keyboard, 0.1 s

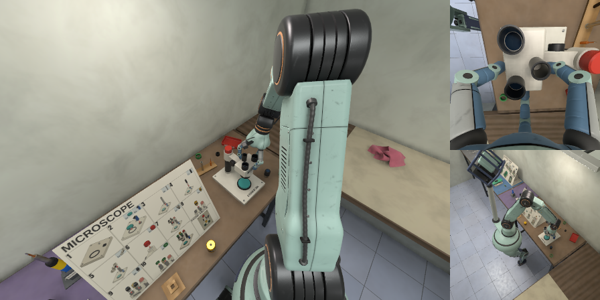R 113 564 491, -18 98 -12, -25 7 97, 62, tips 0 -44 146, 36 22 146, -26 15 145. Base. Camera 1543, 0 72 70, 100 0 0

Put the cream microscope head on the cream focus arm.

> r8 z26 thumb 0 -2 0 index -2 -1 0
